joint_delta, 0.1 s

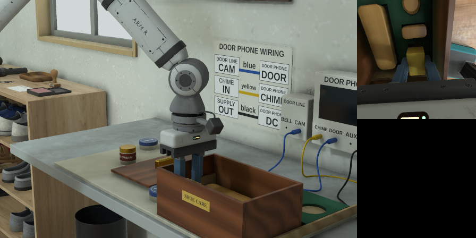R joints 33 41 97 0 42 -140, 535 -308 76, -1 0 -100, -95 -31 1, 31. Torso joints 574. Base. Camera 138 -1320 479, 34 91 -24, 94 -35 0

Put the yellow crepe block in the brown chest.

R500519503500477500470
